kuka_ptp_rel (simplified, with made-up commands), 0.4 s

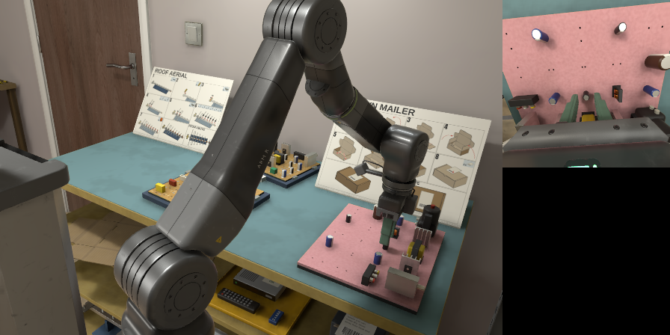R joints 16 44 79 0 57 -107, 562 -211 52, 0 1 -100, 100 1 0, 30. Torso joints 391. Base. Camera -286 -362 568, 77 49 -41, 54 -84 3

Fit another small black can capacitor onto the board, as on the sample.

PTP_REL {A1 0.01, A2 1.51, A3 0.57, A4 0.01, A5 -2.09, A6 -0.03}
